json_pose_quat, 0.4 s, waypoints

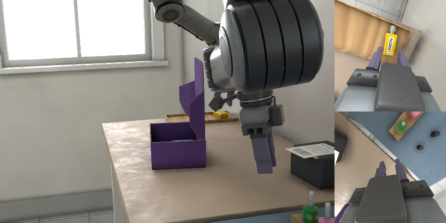R 208 -153 903, 14 -11 -98, -66 -75 -1, 30. L 469 626 865, -1 25 -97, 100 4 0, 46. Base. Camera -196 -833 1182, 28 94 -21, 96 -29 -3
{"right": {"position": [0.208, -0.153, 0.903], "rotation": [0.028, 0.933, -0.349, 0.084], "gripper": 0.030}, "left": {"position": [0.469, 0.626, 0.865], "rotation": [0.093, -0.687, -0.715, -0.088], "gripper": 0.046}, "base": [0.000, 0.000, 0.000]}

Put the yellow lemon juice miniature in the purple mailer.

{"left": {"position": [0.469, 0.627, 0.837], "rotation": [0.095, -0.686, -0.715, -0.092]}}
